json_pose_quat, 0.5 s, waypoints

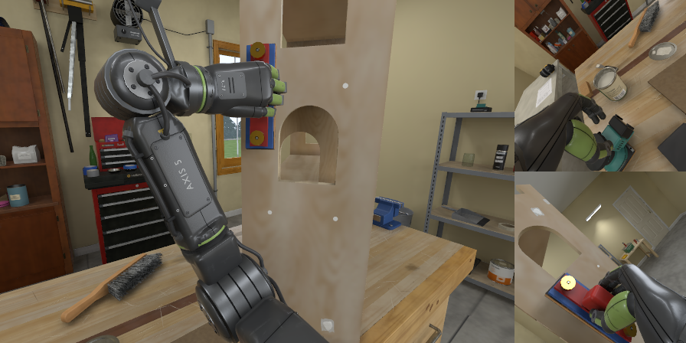R 472 -321 640, 70 -72 -2, -71 -70 10, 27, tips 14 27 124, 21 69 125, 4 69 125, -13 67 122, -28 66 110. L 499 290 205, -1 0 -100, -100 -1 1, 38, tips 15 -20 124, 23 -73 126, 6 -73 125, -10 -40 66, -21 -39 60. Base. Head -36 12. Camera 99 -53 585, 79 -57 -21, -59 -81 0
{"right": {"position": [0.472, -0.321, 0.640], "rotation": [0.305, 0.670, -0.243, 0.632], "gripper": 0.027, "thumb": [0.014, 0.027, 0.124], "index": [0.021, 0.069, 0.125], "middle": [0.004, 0.069, 0.125], "ring": [-0.013, 0.067, 0.122], "little": [-0.028, 0.066, 0.110]}, "left": {"position": [0.499, 0.290, 0.205], "rotation": [0.006, 0.710, -0.704, -0.005], "gripper": 0.038, "thumb": [0.015, -0.020, 0.124], "index": [0.023, -0.073, 0.126], "middle": [0.006, -0.073, 0.125], "ring": [-0.010, -0.040, 0.066], "little": [-0.021, -0.039, 0.060]}, "base": [0.000, 0.000, 0.000], "head": [-0.627, 0.212]}

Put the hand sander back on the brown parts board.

{"right": {"position": [0.485, -0.240, 0.551], "rotation": [0.266, 0.792, 0.028, 0.549], "gripper": 0.012, "thumb": [0.017, 0.058, 0.112], "index": [0.021, 0.051, 0.120], "middle": [0.005, 0.061, 0.123], "ring": [-0.012, 0.061, 0.120], "little": [-0.027, 0.064, 0.109]}, "left": {"position": [0.500, 0.289, 0.205]}, "head": [-0.626, 0.213]}
